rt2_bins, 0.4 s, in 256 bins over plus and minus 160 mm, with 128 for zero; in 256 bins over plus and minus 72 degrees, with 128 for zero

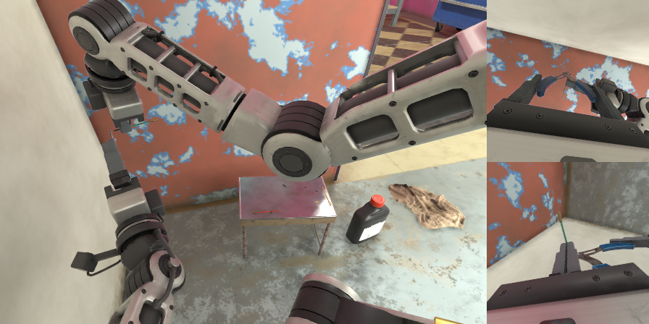R 623 -187 564, 40 -16 -90, -79 43 -43, 1. L 566 -113 531, 84 -50 19, -17 10 98, 97. Camera 202 77 838, 39 -66 -65, -87 -50 -1

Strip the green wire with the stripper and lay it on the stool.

0 132 135 128 128 128 128 255 128 128 128 128 128 128 32
